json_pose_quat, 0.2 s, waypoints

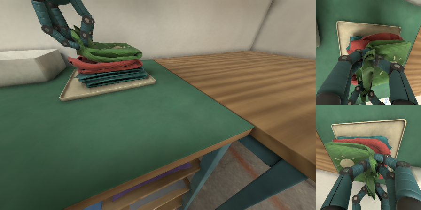R 513 199 128, 26 -15 -96, -41 88 -24, 0, tips 0 0 144, 12 20 143, -12 12 150. L 610 248 128, 19 -17 -97, 42 -88 24, 0, tips 0 11 144, 12 -3 146, -12 -4 145. Base. Head 0 36. Camera 187 0 152, 81 0 -58, 0 -100 0
{"right": {"position": [0.513, 0.199, 0.128], "rotation": [0.110, -0.224, 0.963, -0.101], "gripper": 0.000, "thumb": [0.000, 0.000, 0.144], "index": [0.012, 0.020, 0.143], "middle": [-0.012, 0.012, 0.150]}, "left": {"position": [0.610, 0.248, 0.128], "rotation": [0.104, 0.966, 0.227, 0.074], "gripper": 0.000, "thumb": [0.000, 0.011, 0.144], "index": [0.012, -0.003, 0.146], "middle": [-0.012, -0.004, 0.145]}, "base": [0.000, 0.000, 0.000], "head": [0.002, 0.621]}

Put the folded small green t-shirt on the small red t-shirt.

{"right": {"position": [0.511, 0.202, 0.117], "rotation": [0.105, -0.224, 0.964, -0.100], "thumb": [0.000, 0.023, 0.128], "index": [0.012, 0.014, 0.142], "middle": [-0.012, -0.020, 0.134]}, "left": {"position": [0.607, 0.251, 0.117], "rotation": [0.103, 0.966, 0.227, 0.070], "thumb": [0.000, -0.013, 0.131], "index": [0.012, 0.016, 0.135], "middle": [-0.012, 0.014, 0.136]}, "head": [0.003, 0.620]}
